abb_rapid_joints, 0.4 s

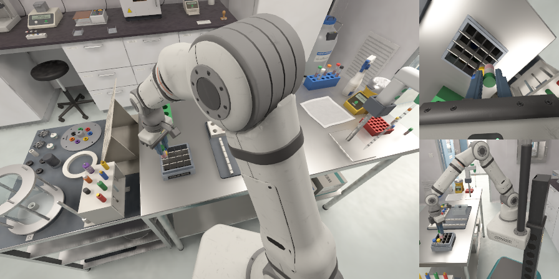R joints -55 26 105 0 49 -18, 354 423 147, 0 0 -100, -95 30 0, 21. Torso joints 554. Base. Head 13 51. Camera -2 167 700, 61 14 -78, 23 -97 0
MoveAbsJ [-55.1,26.4,104.7,0.3,48.9,-17.9], vmax, fine, tool0;
g_MoveTo 21.2;
Set_torso [553.9];
Set_base [0.0,0.0,0.0];
Set_head [13.0,51.0];

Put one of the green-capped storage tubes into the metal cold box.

MoveAbsJ [-55.0,29.0,106.3,0.3,44.7,-18.4], vmax, fine, tool0;
g_MoveTo 16.4;
Set_base [0.2,0.0,0.0];
